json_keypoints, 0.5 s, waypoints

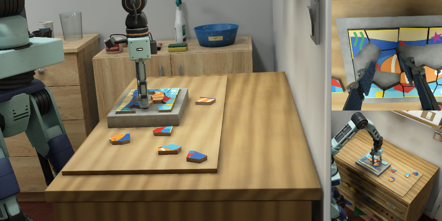R 481 114 72, 0 0 -100, -70 72 0, 56. Base. Camera 1510 -1037 491, -61 74 -29, 78 62 -7
{"arm": {"points": [481.2, 114.2, 192.2, 507.4, 87.1, 72.2, 454.7, 141.3, 72.2]}, "base": [0.0, 0.0, 0.000]}

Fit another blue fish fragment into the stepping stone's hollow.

{"arm": {"points": [489.0, 109.5, 218.9, 520.5, 79.9, 98.9, 457.3, 139.2, 99.0]}, "base": [0.2, -0.2, 0.000]}
